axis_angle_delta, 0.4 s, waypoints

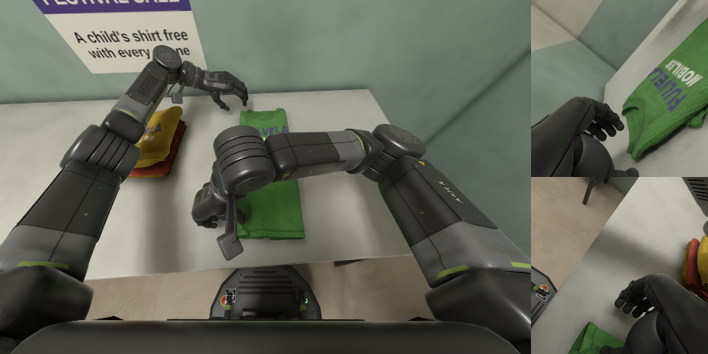R 268 91 58, 0 -21 -98, 0 98 -21, 53, tips 15 13 125, 21 81 125, 4 80 125, -12 81 121, -28 83 110. L 686 109 57, 21 -34 -92, -3 94 -35, 52, tips 15 -14 124, 21 -81 125, 4 -80 125, -13 -81 121, -28 -83 109. Base. Head 0 50. Camera 143 1 460, 52 0 -85, 0 -100 0

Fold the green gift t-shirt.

right position: 0.6 -1.0 3.8; rotation: 0.71 -0.15 -0.69 3.6; thumb: 0.0 0.0 0.0; index: 0.0 0.0 0.0; middle: 0.0 0.0 0.0; ring: 0.0 0.0 0.0; little: 0.0 -0.1 0.0
left position: -1.6 1.5 3.8; rotation: -0.22 0.62 0.75 3.4; gripper: 5.2; thumb: 0.0 0.0 0.0; index: 0.0 -0.1 0.0; middle: 0.0 0.0 0.0; ring: 0.0 0.0 0.0; little: 0.0 0.0 0.0
base: 0.0 0.0 0.0
head: 0.2 0.0
